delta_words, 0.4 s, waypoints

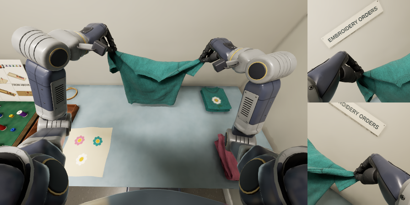R 207 285 424, -20 83 52, -15 -55 82, 0, tips 14 42 125, 22 49 125, 3 52 126, -12 47 122, -27 48 109. L -157 240 425, 20 83 52, -15 55 -82, 0, tips 11 -42 124, 21 -46 124, 4 -54 126, -13 -47 121, -28 -49 109. Base. Head 0 55. Camera 733, 0 82 57, 100 0 0

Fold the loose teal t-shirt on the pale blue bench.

R right 1 up 5 near 1 tipaway 0t503517494i498490496m501494497r500500500l500500500 L up 5 away 1 tipaway 0 open 1t505484494i499506497m501508497r500500500l500500500 B500500500
